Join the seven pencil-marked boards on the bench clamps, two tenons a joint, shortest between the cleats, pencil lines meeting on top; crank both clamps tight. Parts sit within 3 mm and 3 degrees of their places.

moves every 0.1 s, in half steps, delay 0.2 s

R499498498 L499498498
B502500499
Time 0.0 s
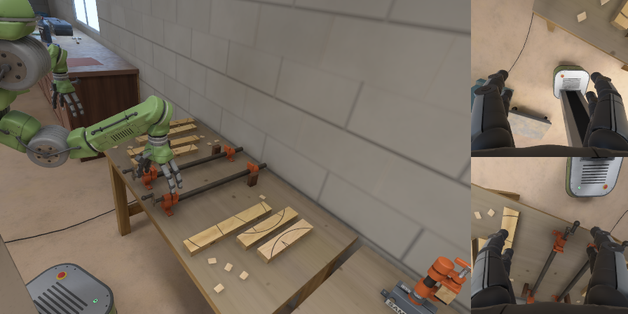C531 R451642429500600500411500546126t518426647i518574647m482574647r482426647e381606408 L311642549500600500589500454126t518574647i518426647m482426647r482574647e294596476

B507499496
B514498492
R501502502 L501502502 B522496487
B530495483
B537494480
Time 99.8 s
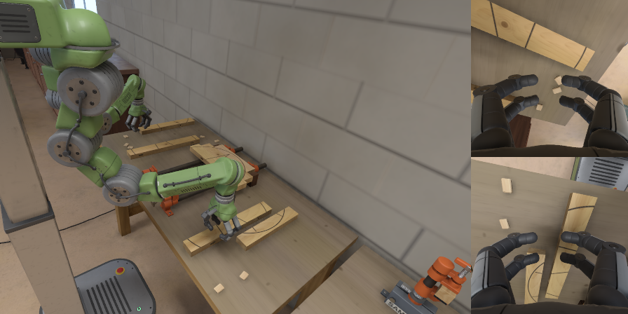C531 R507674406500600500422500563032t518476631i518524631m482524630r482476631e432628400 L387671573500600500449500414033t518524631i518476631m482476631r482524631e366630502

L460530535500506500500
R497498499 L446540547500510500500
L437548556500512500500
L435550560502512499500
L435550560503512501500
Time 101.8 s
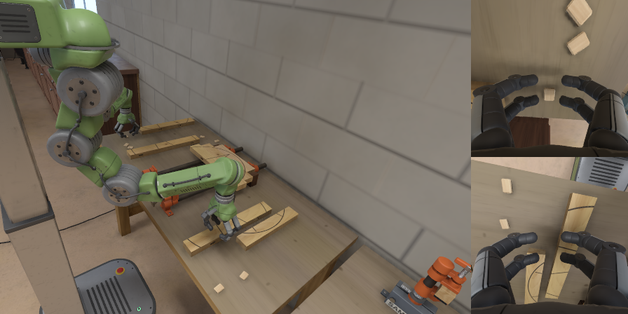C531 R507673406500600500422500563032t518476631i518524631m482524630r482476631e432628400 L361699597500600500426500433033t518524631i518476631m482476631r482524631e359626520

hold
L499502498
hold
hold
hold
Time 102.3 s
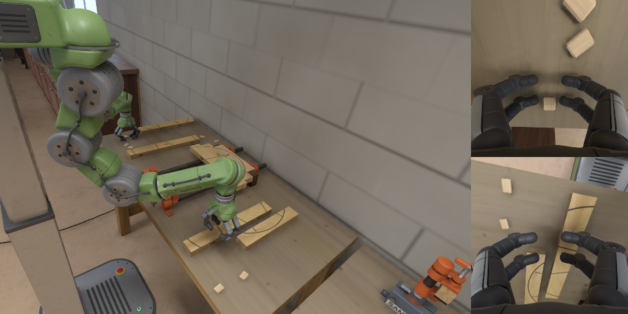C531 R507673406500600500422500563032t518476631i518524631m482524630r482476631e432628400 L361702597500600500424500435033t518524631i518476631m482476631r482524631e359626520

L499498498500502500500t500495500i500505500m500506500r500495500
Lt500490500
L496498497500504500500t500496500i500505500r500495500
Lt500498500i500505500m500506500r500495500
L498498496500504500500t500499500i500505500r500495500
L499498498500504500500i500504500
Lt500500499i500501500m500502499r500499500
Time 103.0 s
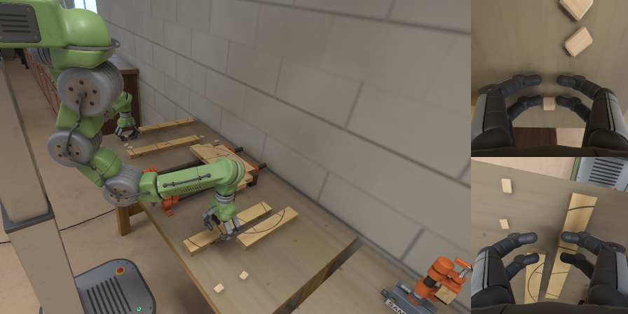C531 R507673406500600500422500563032t518476631i518524631m482524630r482476631e432628400 L361702597500600500422500437018t518517631i518483631m482484631r482517631e359626520

L499500498500504500500i500503498m500505497r500496497
Lt500499498i500504497m500507496r500494496
L499498498500504500500r500494497
L499492498t500498499i500503499m500507497r500493497
L499482498i500503499m500508496r500492496
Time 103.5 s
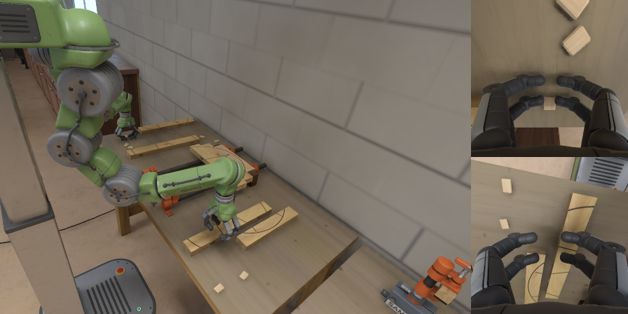C531 R507673406500600500422500563032t518476631i518524631m482524630r482476631e432628400 L360702597500600500421500439013t518516629i518487629m482484631r482517630e359626521

L499468498t500498499i500503499m500509496r500491496
L500458496m500509495
L501454497t500498499i500503499m500510495r500490495
L501460497i500503498m500511494r500489494
L500474500
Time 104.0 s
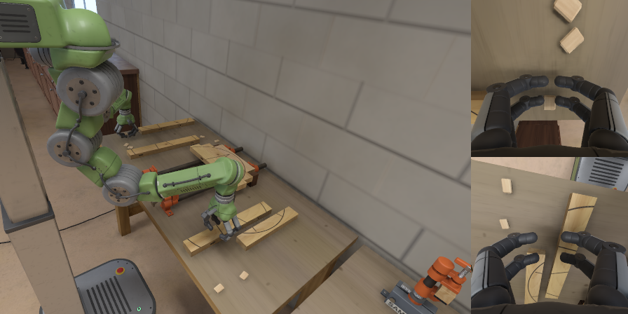C531 R507673406500600500422500563032t518476631i518524631m482524630r482476631e432628400 L360694596500600500420500440006t518513628i518492627m482485631r482517631e359626519

L499490498t500501503i500493504m500501500r500497500
Lm500502500
Lr500496500
hold
Lm500503499r500496499
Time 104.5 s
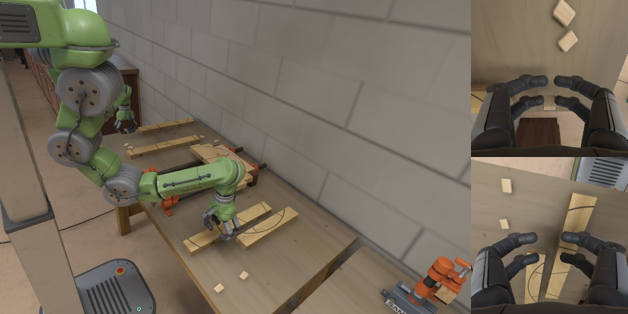C531 R507673406500600500422500563032t518476631i518524631m482524630r482476631e432628400 L360691597500600500420500440011t518514630i518487630m482484631r482516631e359626519

L503498496t500497500i500503500m500502499r500497499
L517498486500506500500t500495500i500505500r500498499
L536496474500516500500i500505500r500499499
L559496457500526500500t500496500i500505500
L575494446500532500500t500497500i500505500m500501499
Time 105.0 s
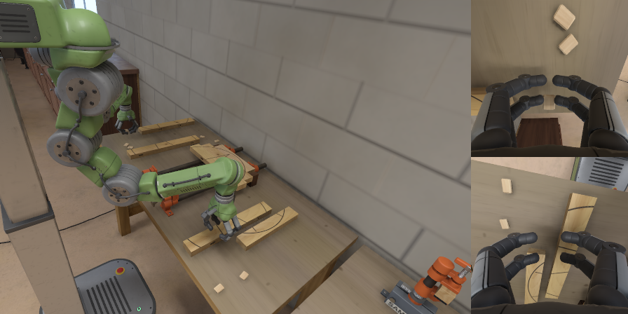C531 R507673406500600500422500563032t518476631i518524631m482524630r482476631e432628400 L364691594500600500417500444004t518510631i518490631m482484632r482516632e360627517

L588494439500536500500t500497500i500505500
L591492437500538500500t500497500
L593494436500540500500t500501499i500502498m500503498r500497498
L591494437499540498500t500500498i500503497m500505497r500495497
L591496437499538498500m500505498
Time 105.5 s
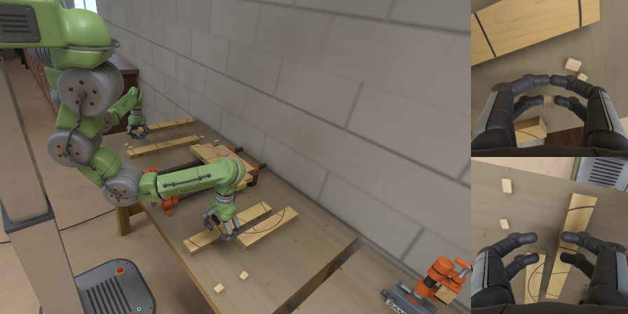C531 R507673406500600500422500563032t518476631i518524631m482524630r482476631e432628400 L386689579499600501404500473000t518507631i518494631m482484631r482516631e366632505

L591494437499538498500r500495498
L593494436499540498500i500502499
L591494437499540498500
L592494439499538498500
L591494437499538498500
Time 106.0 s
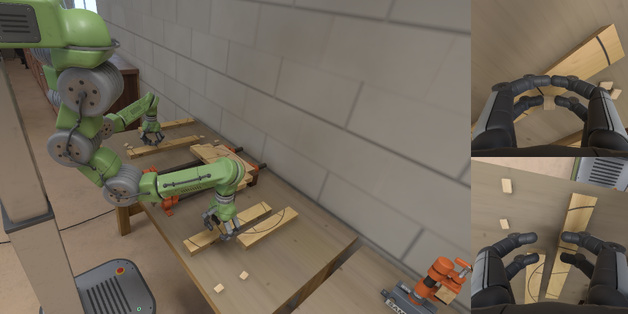C531 R507673406500600500422500563032t518476631i518524631m482524630r482476631e432628400 L411688563500600500400500508000t518508630i518495630m482484631r482516631e371633497

L591494437499540498500
L591494437500540500500
L592494439500538500500
L591494437499538498500
L591492437499538498500
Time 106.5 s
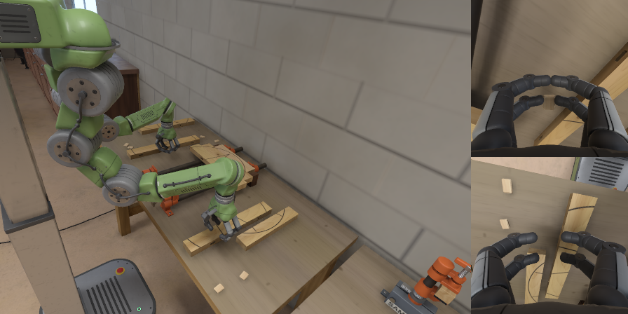C531 R507673406500600500422500563032t518476631i518524631m482524630r482476631e432628400 L437687545499600501411499545000t518508630i518495630m482484631r482516631e379632494

L591492437499540498500
L589494441499538498500
L583496444499536498500
L567496455499528498500
L547498465499520498500
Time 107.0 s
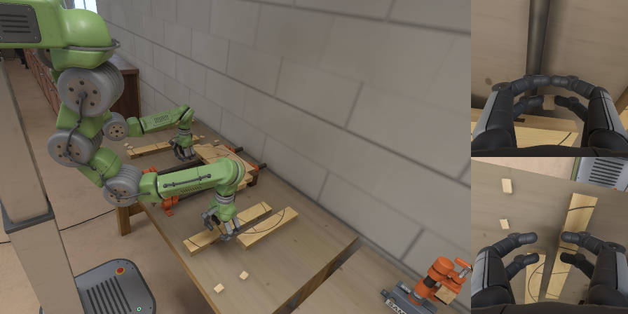C531 R507673406500600500422500563032t518476631i518524631m482524630r482476631e432628400 L459686531499600501429499570000t518508630i518495630m482484631r482516631e392628493

L525498482499512498500
hold
hold
hold
hold
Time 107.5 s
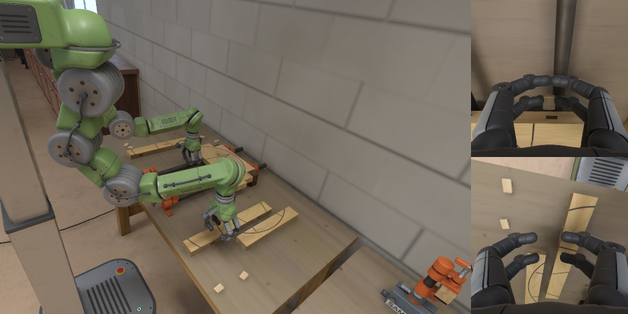C531 R507673406500600500422500563032t518476631i518524631m482524630r482476631e432628400 L465686527500600500436500577000t518508630i518495630m482484631r482516631e396626493

hold
L496500500
hold
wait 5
L507500512
L515500524
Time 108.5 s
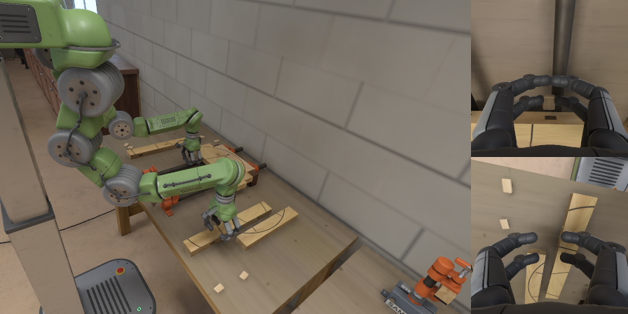C531 R507673406500600500422500563032t518476631i518524631m482524630r482476631e432628400 L465686527500600500436500577000t518508630i518495630m482484631r482516631e396626493

L518498525
L514498517
L507498510
L503496505
L501496502
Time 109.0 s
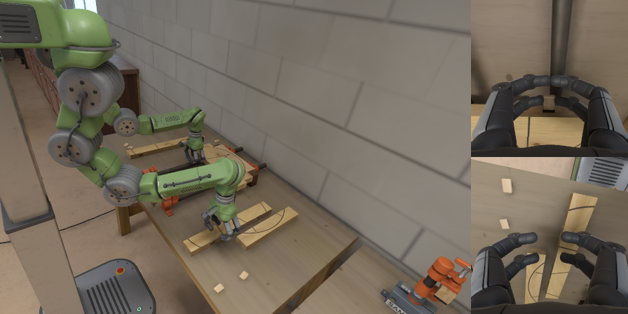C531 R507673406500600500422500563032t518476631i518524631m482524630r482476631e432628400 L469686531500600500436500577000t518508630i518495630m482484631r482516631e400623496

L501500502
hold
L499502503
hold
L498498501
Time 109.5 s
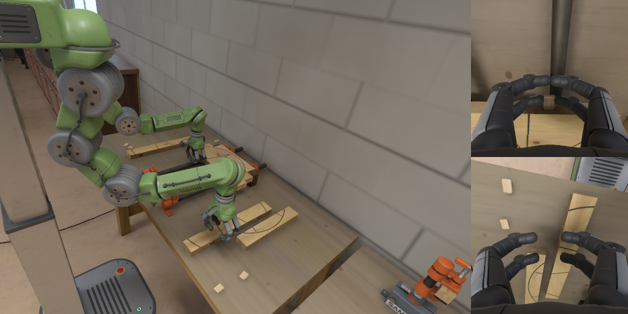C531 R507673406500600500422500563032t518476631i518524631m482524630r482476631e432628400 L470686532500600500436500577000t518508630i518495630m482484631r482516631e401623497

L498496501
L501496502
L505498504
L507498508
L509498509
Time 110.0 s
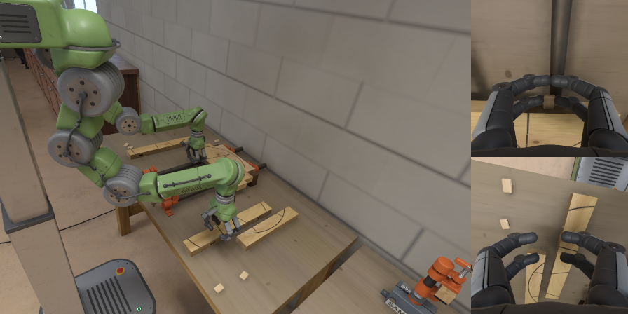C531 R507673406500600500422500563032t518476631i518524631m482524630r482476631e432628400 L470686532500600500436500577000t518508630i518495630m482484631r482516631e402622497

L509498509
L506500506
hold
hold
hold
